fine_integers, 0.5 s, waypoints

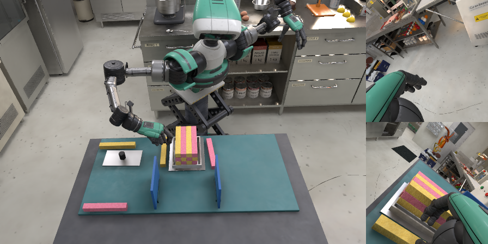R 291 -497 80, 16 18 -97, 65 72 24, 31, tips 15 23 124, 24 69 125, 6 69 125, -10 40 66, -22 39 59. L 337 312 250, 0 0 -100, -100 0 0, 96, tips 15 12 123, 21 -106 124, 4 -106 125, -13 -107 122, -28 -104 102. Base. Camera 1005 -956 933, -58 47 -66, 66 75 -5
29117,-49713,8004,10869,28337,3472,3093,1512,2341,12390,2378,6928,12545,611,6940,12469,-991,3978,6611,-2154,3942,5923,33683,31182,24964,22214,-22213,1,9600,1506,1200,12308,2111,-10568,12423,395,-10621,12529,-1255,-10690,12154,-2815,-10439,10221,0,0,0

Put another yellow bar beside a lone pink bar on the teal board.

29128,-49724,6372,10876,28322,3412,3095,1512,2302,12436,2378,7028,12545,612,6984,12513,-991,4083,6623,-2067,3942,5934,33717,31205,24939,22215,-22213,-2,9600,1504,1197,12309,2112,-10565,12424,395,-10619,12530,-1256,-10691,12154,-2816,-10438,10222,-4,-5,1
